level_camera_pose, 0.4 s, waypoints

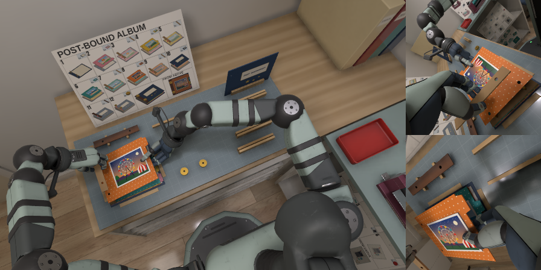R -180 857 251, -82 20 -54, 15 98 13, 0, tips 13 34 104, 18 47 106, 3 46 106, -11 48 103. L -314 819 215, 0 100 -1, -91 -1 -40, 17, tips 13 -25 104, 20 -54 105, 5 -54 105, -8 -35 49. Base. Camera 952, 1 93 37, 100 -1 0
R455714313418520446515598513000t500500500i500500500m500500500r500500500 L421705304500600499409499460017t500500500i500500500m500500500r500500500 B500500500

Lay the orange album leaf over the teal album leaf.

R454715312418520447515598514000t502516493i499491497m501495498r500501500 L421705304499600499409499460002t500495499i499503499m500503499
